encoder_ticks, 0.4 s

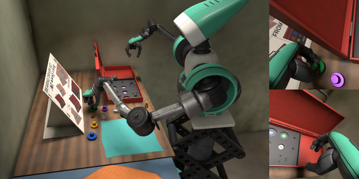R joints -23 57 60 137 68 -93 25, 361 -418 205, 0 -1 -100, 98 -18 0, 36, tips 15 21 125, 24 72 126, 6 72 125, -10 40 66, -21 40 59. L joints 69 10 -69 78 43 -63 24, 570 -103 28, 0 1 -100, -78 62 1, 10, tips 15 -33 124, 24 -59 125, 6 -58 125, -10 -40 60, -21 -39 54. Torso joints 219. Base. Camera 337 1019 810, 1 -86 -51, -100 -2 3
1787,2699,2732,3605,2817,992,2333,36,15,21,125,24,72,126,6,72,125,-10,40,66,-21,40,59,2834,2161,1263,2931,2542,1330,2322,10,15,-33,124,24,-59,125,6,-58,125,-10,-40,60,-21,-39,54,219,0,0,2048

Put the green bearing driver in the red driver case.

1787,2699,2732,3605,2817,992,2334,36,15,21,125,24,72,126,6,72,125,-10,40,65,-21,40,59,2867,2185,1297,2994,2576,1263,2318,0,16,-45,120,22,-53,123,6,-52,122,-10,-41,57,-21,-40,51,219,0,0,2048
